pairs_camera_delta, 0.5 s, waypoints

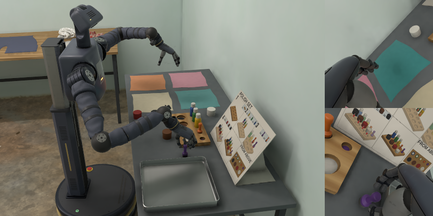R 114 187 1664, 1 86 51, 100 0 -1, 32, tips 15 24 124, 23 70 125, 6 72 125, -10 40 65, -21 39 59. L 38 -277 2117, 1 86 51, -100 -4 8, 96, tips 15 12 123, 21 -106 124, 4 -106 125, -13 -107 122, -28 -104 102. Base. Camera 1070, -1 -86 -50

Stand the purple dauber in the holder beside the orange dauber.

R: position x=-1 y=+0 z=+0 grip=-9 thumb thumb_x=+0 thumb_y=+5 thumb_z=+1 index index_x=+0 index_y=-6 index_z=+0 middle middle_x=+0 middle_y=-6 middle_z=+0 ring ring_x=+0 ring_y=+1 ring_z=+0 little little_x=+0 little_y=+0 little_z=+1 | L: position x=+0 y=+0 z=+0 | base forward=+0 left=+0 turn_left=+0.0
